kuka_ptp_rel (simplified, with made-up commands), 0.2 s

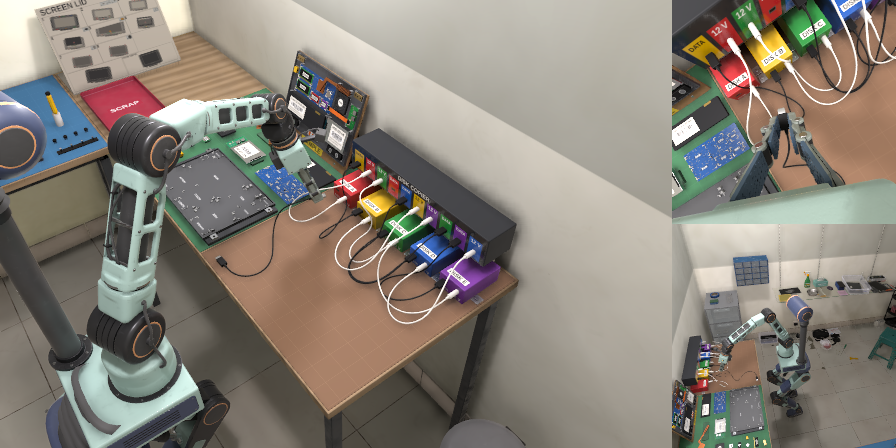R joints -23 21 -1 93 -16 52 49, 574 161 137, 32 -11 -94, -31 -95 0, 16. Torso joints 234. Base. Camera -32 -771 1082, 42 59 -69, 80 -59 -1

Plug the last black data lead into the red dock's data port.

PTP_REL {A1 0.32, A2 4.90, A3 2.57, A4 -7.96, A5 1.30, A6 1.96, A7 -6.48}
GRIP(0.3)
